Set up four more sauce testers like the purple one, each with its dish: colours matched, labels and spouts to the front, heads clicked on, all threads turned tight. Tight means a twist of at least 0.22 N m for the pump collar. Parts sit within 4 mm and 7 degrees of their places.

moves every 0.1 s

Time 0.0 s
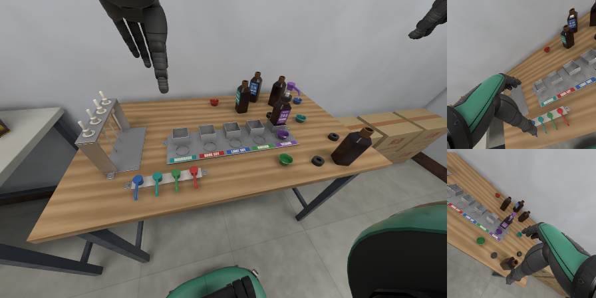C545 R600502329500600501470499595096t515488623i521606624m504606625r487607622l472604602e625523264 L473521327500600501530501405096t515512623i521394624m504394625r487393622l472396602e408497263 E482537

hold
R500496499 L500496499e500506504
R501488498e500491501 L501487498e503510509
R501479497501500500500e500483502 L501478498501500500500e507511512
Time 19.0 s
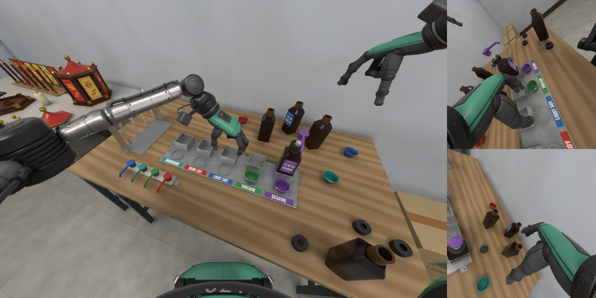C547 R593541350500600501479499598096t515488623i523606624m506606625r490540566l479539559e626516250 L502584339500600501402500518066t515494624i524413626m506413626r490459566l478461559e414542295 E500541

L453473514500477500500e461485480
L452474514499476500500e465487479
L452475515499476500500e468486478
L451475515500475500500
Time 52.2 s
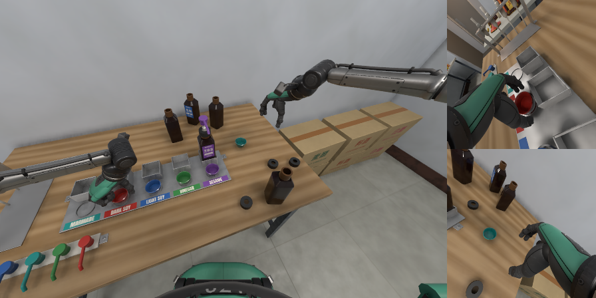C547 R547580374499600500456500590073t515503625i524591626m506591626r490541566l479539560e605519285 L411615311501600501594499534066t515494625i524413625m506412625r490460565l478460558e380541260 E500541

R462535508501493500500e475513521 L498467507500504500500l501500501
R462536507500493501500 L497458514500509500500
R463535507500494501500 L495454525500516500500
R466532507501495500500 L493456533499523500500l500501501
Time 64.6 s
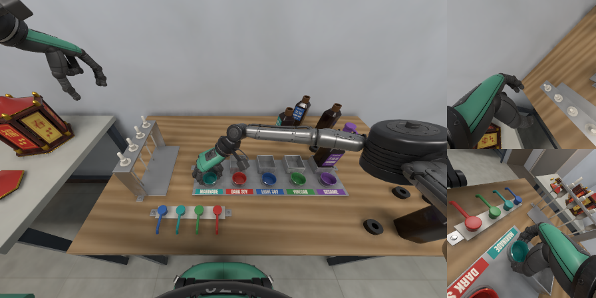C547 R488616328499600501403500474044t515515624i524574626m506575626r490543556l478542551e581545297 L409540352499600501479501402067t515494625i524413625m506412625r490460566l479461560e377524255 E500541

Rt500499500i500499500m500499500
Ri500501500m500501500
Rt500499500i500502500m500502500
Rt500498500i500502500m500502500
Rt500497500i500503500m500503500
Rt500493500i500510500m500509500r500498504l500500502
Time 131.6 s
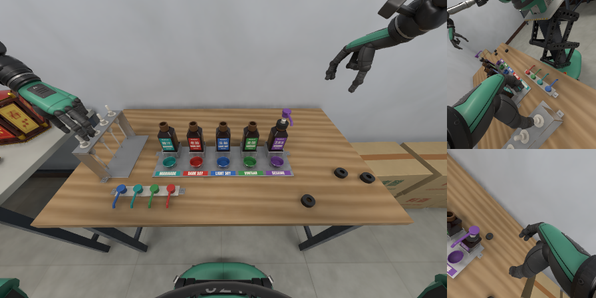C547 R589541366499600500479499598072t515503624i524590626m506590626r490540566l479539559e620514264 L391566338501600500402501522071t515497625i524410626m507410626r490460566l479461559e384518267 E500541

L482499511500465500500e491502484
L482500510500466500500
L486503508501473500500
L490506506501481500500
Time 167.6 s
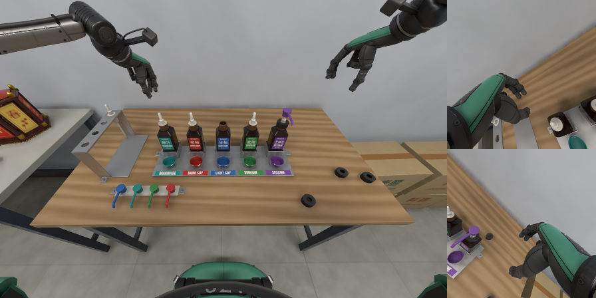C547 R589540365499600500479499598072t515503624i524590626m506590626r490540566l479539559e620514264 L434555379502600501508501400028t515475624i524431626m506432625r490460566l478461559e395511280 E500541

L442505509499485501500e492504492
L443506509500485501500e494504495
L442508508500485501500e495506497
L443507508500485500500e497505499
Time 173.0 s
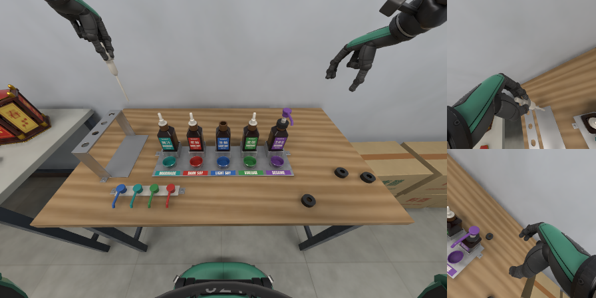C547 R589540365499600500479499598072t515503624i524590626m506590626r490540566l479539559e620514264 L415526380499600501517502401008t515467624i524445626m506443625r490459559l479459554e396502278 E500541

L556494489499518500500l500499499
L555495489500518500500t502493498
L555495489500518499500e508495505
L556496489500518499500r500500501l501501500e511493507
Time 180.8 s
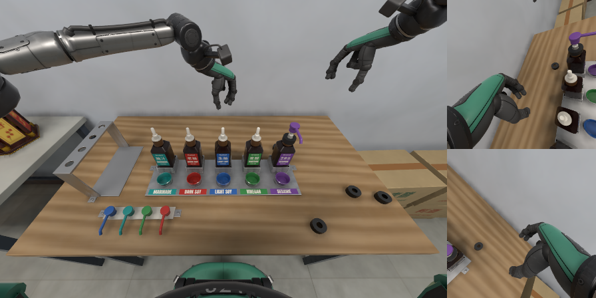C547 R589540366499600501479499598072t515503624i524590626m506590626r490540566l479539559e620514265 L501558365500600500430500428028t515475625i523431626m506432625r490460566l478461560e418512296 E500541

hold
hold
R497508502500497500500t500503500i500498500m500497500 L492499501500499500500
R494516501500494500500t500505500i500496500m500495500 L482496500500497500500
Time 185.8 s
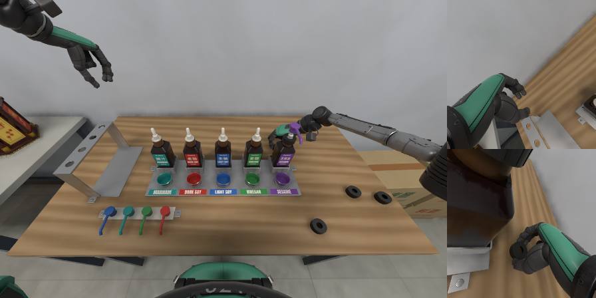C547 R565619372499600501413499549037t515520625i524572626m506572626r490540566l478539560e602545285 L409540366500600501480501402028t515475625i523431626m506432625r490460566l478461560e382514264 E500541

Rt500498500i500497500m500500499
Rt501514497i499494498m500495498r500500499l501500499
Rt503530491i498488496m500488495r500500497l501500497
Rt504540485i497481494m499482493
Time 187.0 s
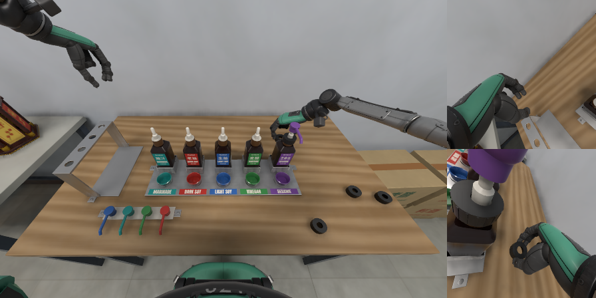C547 R562601371499600501411499545033t515523624i523571625m505570625r491540558l479540552e606537284 L409540366500600501480501402028t515475625i523431626m506432625r490460566l478461560e382514264 E500541

R482450493500489500500
R477453490500487500500r499501499l500501499
R471456487500483500500e494483507
R466460486500481500500e490483510
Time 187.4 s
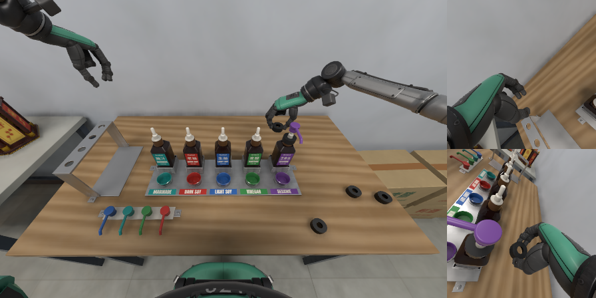C547 R552582367499600502403499526033t515523624i523571625m505570625r490541557l478541551e606530284 L409540366500600501480501402028t515475625i523431626m506432625r490460566l478461560e382514264 E500541

R462464484500478500500t503538485r500502499l500501500
R460469483499476500500
R458472482499475500500
R457475481499474500500
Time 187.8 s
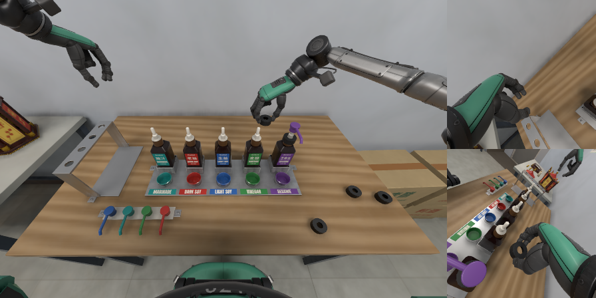C547 R536570359499600501400499492033t515523624i523571625m505570625r490543556l478542551e599526290 L409540366500600501480501402028t515475625i523431626m506432625r490460566l478461560e382514264 E500541

R456477481500474500500e472490517
R455479481500473500500e468489517
R453481480500473500500e465491516
R453483480500473500500e461495517
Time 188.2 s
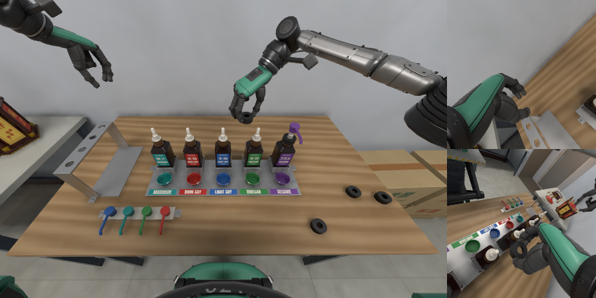C547 R517562352499600501411500455033t514523624i523571625m505570625r490543556l478542551e587522297 L409540366500600501480501402028t515475625i523431626m506432625r490460566l478461560e382515264 E500541

R454487480500473500500e459495514 Le501497499
R459494482500475500500e460497512
R470501487500482501500e471499507
R483509492499490500500
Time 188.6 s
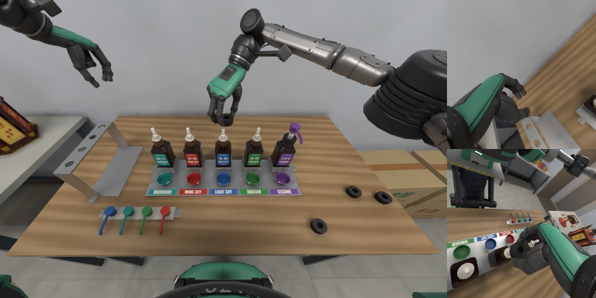C547 R503561345499600501428500430033t514523624i523571625m505570625r490543556l478542551e572521302 L409540366500600501480501402028t515475625i523431626m506432625r490460566l478461560e383514264 E500541

R493508496499496500500
R498504499500499500500
R500501500
hold
hold
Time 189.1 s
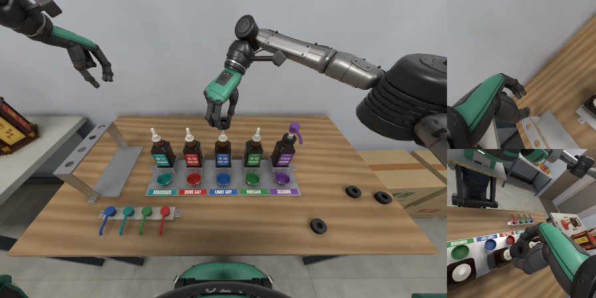C547 R501562345499600501430500429033t514523624i523571625m505570625r490543556l478542551e569522302 L409540366500600501480501402028t515475625i523431626m506432625r490460566l478461560e382514264 E500541

hold
R500500500
R499502501
R499509501
R500517500
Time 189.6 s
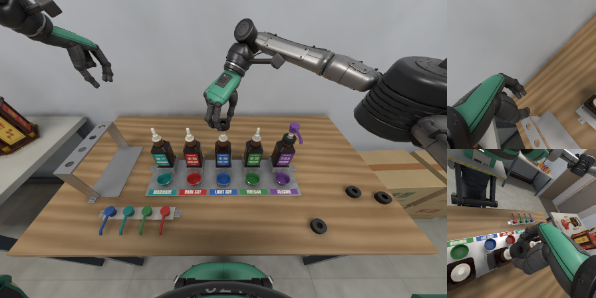C547 R501565345499600501430500429033t514523624i523571625m505570625r490543556l478542551e569523302 L409540366500600501480501402028t515475625i523431626m506432625r490460566l478461560e382514264 E500541

R500523500
R500525500
R500522499
R501517499
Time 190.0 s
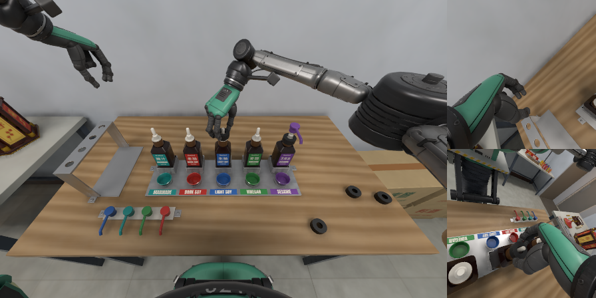C547 R501574345499600501430500429033t514523624i523571625m505570625r490543556l478542551e570528302 L409540366500600501480501402028t515475625i523431626m506432625r490460566l478461560e382514264 E500541

R501513499
R500511499
R500508500
hold
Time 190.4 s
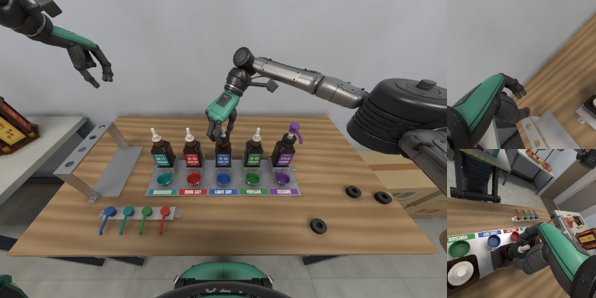C547 R501578345499600501430500429033t514523624i523571625m506570625r490543556l478542551e570530303 L409540366500600501480501402028t515475625i523431626m506432625r490460566l478461560e382514264 E500541

R500503500
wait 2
R500502500500511500500e512497498
R500503500500523500500
R501503500500537500500
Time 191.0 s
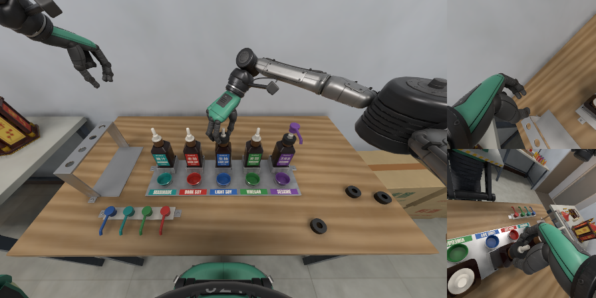C547 R501578345499600501420500440033t514523624i523571625m506570625r490543556l478542551e575529302 L409540366500600501480501402028t515475625i523431626m506432625r490460566l478461560e383514264 E500541

R501503500500547500500e545493485
R501502501500553500500
R501502501500554501500
R501502500500550501500e526473484
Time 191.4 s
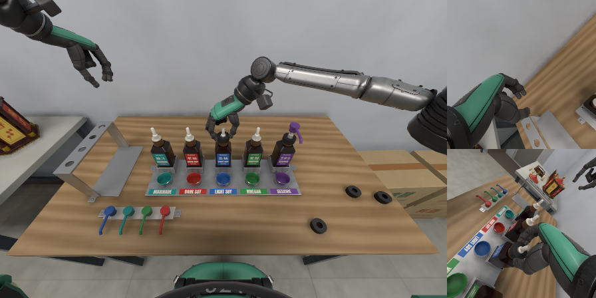C547 R501577345500600501400500505033t514523624i523571625m506570625r490543556l478542551e591524295 L409540366500600501480501402028t515475625i523431626m506432625r490460566l478461560e382514264 E500541

R501502500500545501500e514463487
R501502500500543501500
R502502500500542501500
R502501500500541500500e495485499
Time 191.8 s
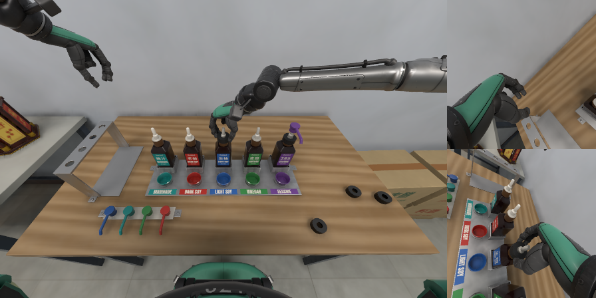C547 R501577345499600501421499561033t514523624i523571625m506570625r490543556l478542551e594510291 L409540366500600501480501402028t515475625i523431626m506432625r490460566l478461560e383514264 E500541

R501501500500543500500
R501501500500547500500
R501501500500550500500e472490511
R501501500500553500500
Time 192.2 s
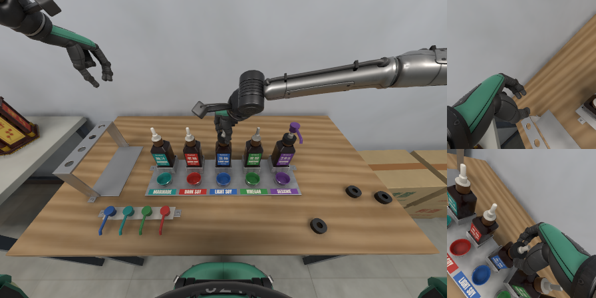C547 R501577345499600500472499596033t514523624i523571625m506570625r490543556l478542551e587507294 L409540366500600501480501402028t515475625i523431626m506432625r490460566l478461560e382514264 E500541

R500501500500554500500e456494515
R500500500500555499500
R501500500500555499500e450499512
R501500500500555499500
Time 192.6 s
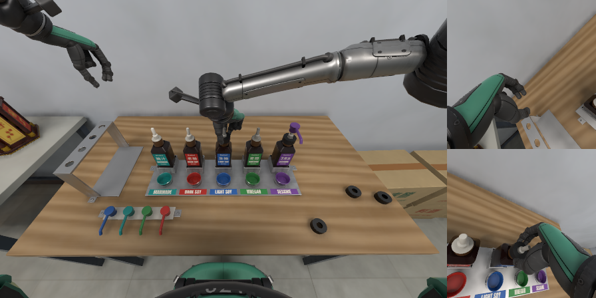C547 R502578345499600500546500589033t514523624i523571625m506570625r490543556l478542551e570506299 L409540366500600501480501402028t515475625i523431626m506432625r490460566l478461560e383514264 E500541

R500500500500555500500
R500500499500554500500e459514506
R500500499500554499500
R500500499500553499500
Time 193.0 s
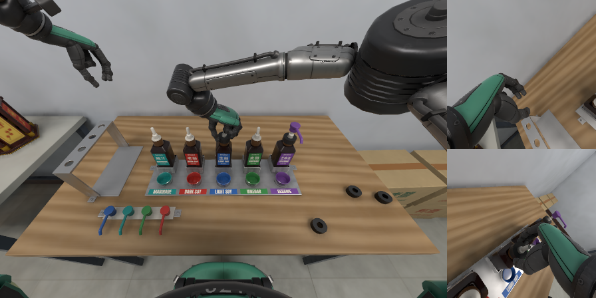C547 R502577344499600501595501532033t513523624i523571625m506570625r490543556l478542551e553511301 L409540366500600501480501402028t515475625i523431626m506432625r490460566l478461560e383514264 E500541

R500500499499547500500
R501500500500537500500
R501500500500524500500e486507499
R501500499500512500500
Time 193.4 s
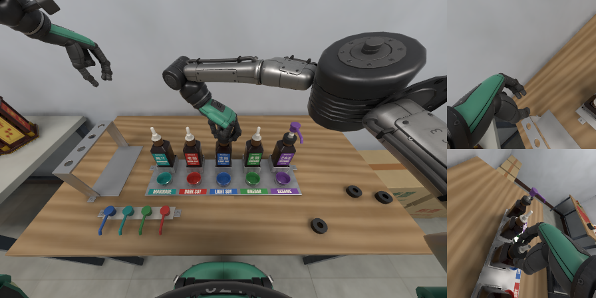C547 R501577344499600501598501478033t513523624i523571625m506570625r490543556l478542551e544517302 L409540366500600501480501402028t515475625i523431626m506432625r490460566l478461560e383514264 E500541

hold
hold
R500500500500500500500
hold
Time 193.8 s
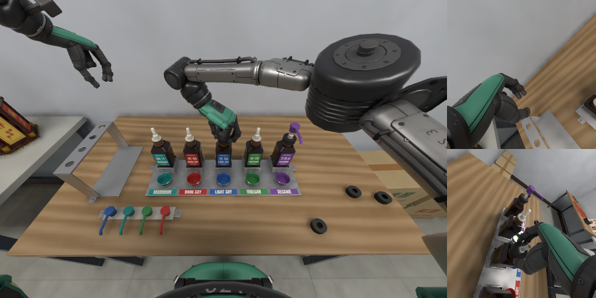C547 R501578344499600501597501475033t513523624i523571625m506570625r490543556l478542551e544518302 L409540366500600501480501402028t515475625i523431626m506432625r490460566l478461560e383514264 E500541

hold
R501500500500499500500t504528491i499485496m500486495
Rt501508498i500496499m500496499
R501500500500498500500t500499500i500501500m500501500
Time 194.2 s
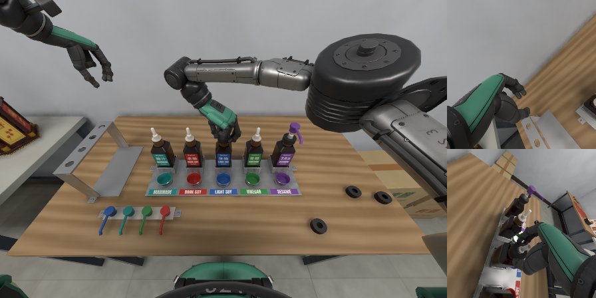C547 R501578344499600501597501476035t514521624i524571625m506571625r490543556l478542551e544518302 L409540366500600501480501402028t515475625i523431626m506432625r490460566l478461560e383514264 E500541

R500500499500496500500t499499500i499502500m500502500
R500500499500486500500t499500500i499502500m500502500e508501502
R500499500500474500500t499499500i500502500m500503500
R500499500500460500500t500495500i500505500m500506500r500499502l500499501e520484500
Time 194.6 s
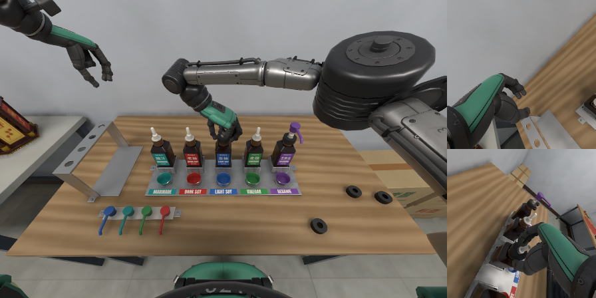C547 R501578344499600500600501501041t514518624i523574625m506574625r490543556l478542551e547517302 L409540366500600501480501402028t515475625i523431626m506432625r490460566l478461560e383514264 E500541

R501499500500449500500t501495500i500504500m500504500r500498504l501498503
R501500499500443500500t501498500i500502500r500499503l500499503e537475496
R500500499500442500500t501501500r500499506l501499505e543485496
R500499500501442500500
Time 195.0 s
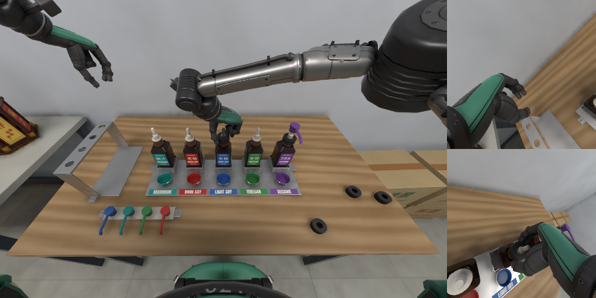C547 R501578344499600500569500573047t515516624i523577625m506577625r490541562l479540556e560509301 L409540366500600501480501402028t515475625i523431626m506432625r490460566l478461560e382514264 E500541

R500500500500442500500r500499505l500500503
R500499499500442500500r500500502l500500502e550497488
R500500499500442500500r500500502
R500500499500442501500e546505484
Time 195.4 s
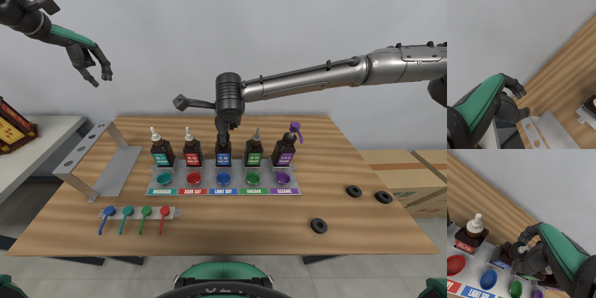C547 R501577344500600500493500600046t515516624i523577625m506577625r490540566l478540559e580507297 L409539366500600501480501402028t515475625i523431626m506432625r490460566l478461560e382514264 E500541

R501500500500443501500l500500501
R501499500500448501500
R500500501500454501500e520510492
R500500501500458501500
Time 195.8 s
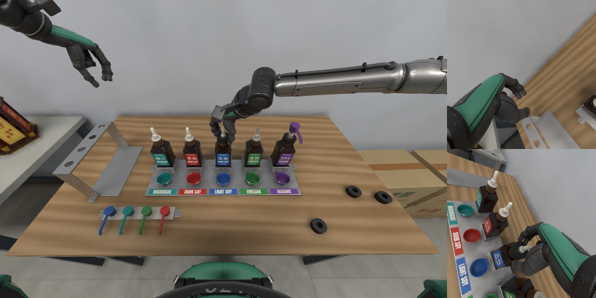C547 R501578344500600501429499571046t515516624i523577625m506577625r490540566l478540559e593512292 L409540366500600501480501402028t515475625i523431626m506432625r490460566l478461560e382514264 E500541

R500500501500460501500
R500500501500460501500e503531504
R500500501500457500500e496545508
R500501501500452500500e483550513
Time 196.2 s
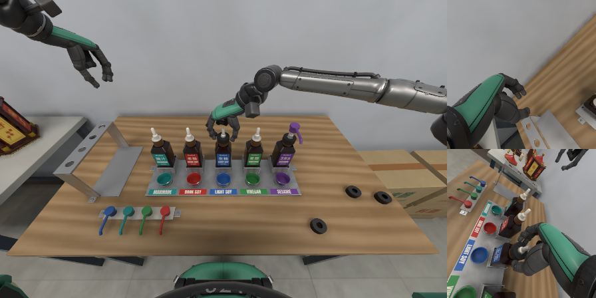C547 R501578344500600501402500520046t515516624i523577625m506577625r490540566l478540559e594523293 L409540366500600501480501402028t515475625i523431626m506432625r490460566l478461560e382514264 E500541

R501501500500446500500
R500500500500443500500
R499499500500445500500
R499499500500454500500
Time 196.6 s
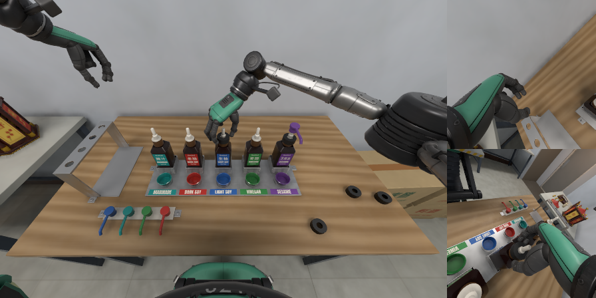C547 R501578344498600500415499447046t515516624i523577625m506577625r490540566l478540559e580534300 L409540366500600501480501402028t515475625i523431626m506432625r490460566l478461560e382514264 E500541

R500500500500466500500
R500500500501482499500
R500500500501493499500 L501499499
hold
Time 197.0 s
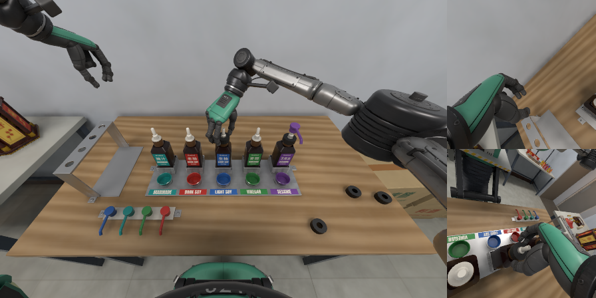C547 R501578344498600501430499428046t515516624i523577625m506577625r490540566l478540559e570534302 L409540366500600501480501402028t515475625i523431626m506432625r490460566l478461560e382514264 E500541

hold
R500499500500501499500t500504500i500496500m501496500
R500499500500502500500t500510500i500491500m501491500e503496500
R500500500500502500500t500504500i500499500m500499500
R501500500500502500500t501515497i500495499m499495498r500500498l501500499
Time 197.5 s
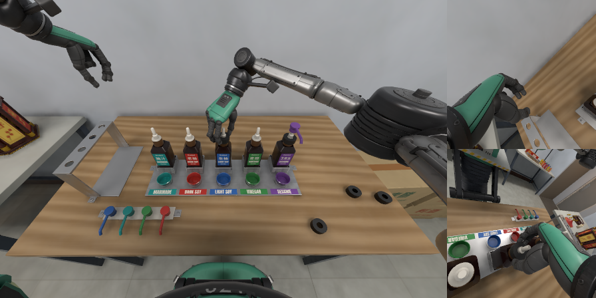C547 R501578344499600501429500430038t515520625i523572626m507573626r490540566l478540559e571533302 L409540366500600501480501402028t515475625i523431626m506432625r490460566l478461560e382514264 E500541

R500500499500502500500t503529491i499488496m499488495r500500497l501500497
R500500499500504500500t504537486i498482495m499482493r500500497
R500499499500513500500t504535487i498482495m500483494r500500497l501500498
R500500500500526500500t504533488i498482495m500482494r500500497l500500498
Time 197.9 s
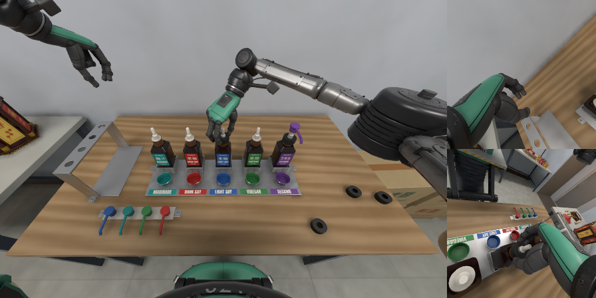C547 R501578344499600501426500433034t515524624i524572625m505572624r490540563l479540557e573533301 L409540366500600501480501402028t515475625i523431626m506432625r490460566l478461560e382514264 E500541

R500500500500541500500t503525493i499486497m500486496r500500497l500500498e541499487
R501500499500551500500t503525492r500500497l500500498
R501500499500554501500t503528491i498485496m500485495r500500497l500501498
R500500500500553501500t504533488i497483495m499483494l500501498e534484483
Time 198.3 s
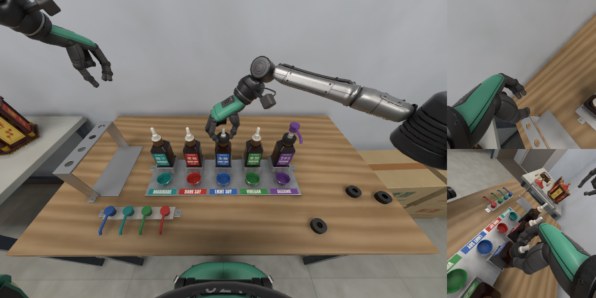C547 R501578344500600501400500496034t514523624i524571625m506572625r490540559l479540554e590532296 L409540366500600501479501402028t515475625i523431626m506432625r490460566l478461560e382514264 E500541

R499500500500550501500t505536486i497481495m499481493r500501498l500501498
R499500500500547501500l500501498
R500500500500545500500m500481493
R500500500499546500500r499501499
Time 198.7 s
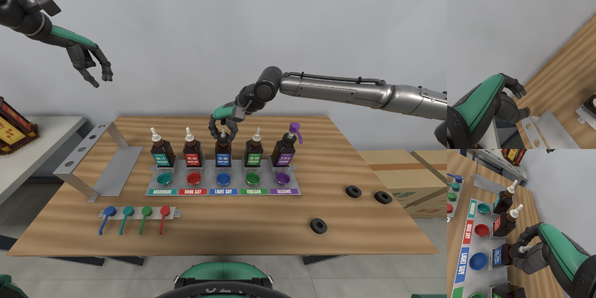C547 R501578344500600501419499559033t515524624i524571625m506572625r491541557l478541551e596524292 L409540366500600501480501402028t515475625i523431626m506432625r490460566l478461560e382514264 E500541

R500500501500547500500
R500500501500551500500
R500500501500555500500r500502499
R500500501500558500500
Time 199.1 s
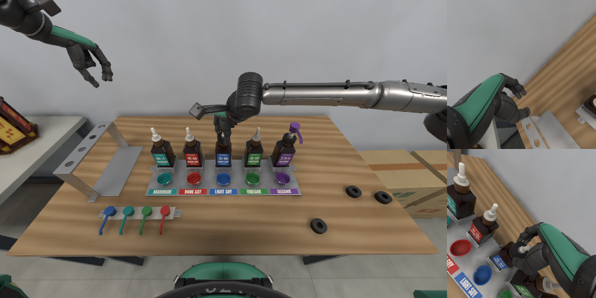C547 R501578344500600500476500597033t515523624i524571625m506572625r490542556l478542551e589521296 L409540366500600501480501402028t515475625i523431626m506432625r490460566l478461560e382514264 E500541

R500500501500559500500e454497518
R500500501500559500500
R500499500500559500500
R500500500499558499500e447497509
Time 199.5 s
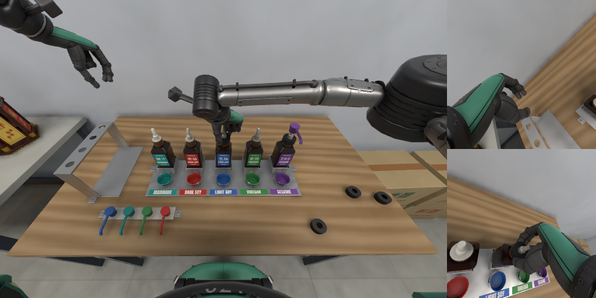C547 R501579345499600501555500583033t515523624i524571625m506572625r490543556l478542551e571523302 L409540366500600501480501402028t515475625i523431626m506432625r490460566l478461560e383514264 E500541

R500500500499558499500e447481503
R500500500499559499500e447476498
R500499500500559500500
R500499500500552500500e465507498
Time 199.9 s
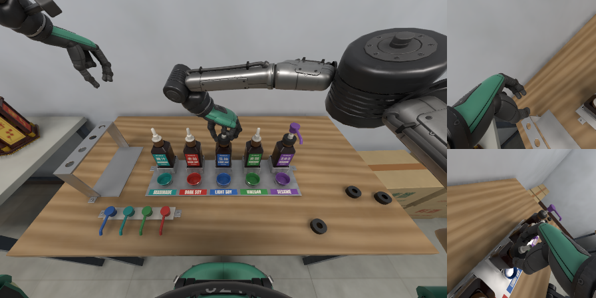C547 R501579345499600500599500516033t515523624i524571625m506572625r490543556l478542551e550517303 L409540366500600501480501402028t515475625i523431626m506432625r490460566l478461560e383514264 E500541

R501499500500541500500e475504497
R501499500500526500500
R500499500500512500500e492499498
Rt503529490i498485496m499485495
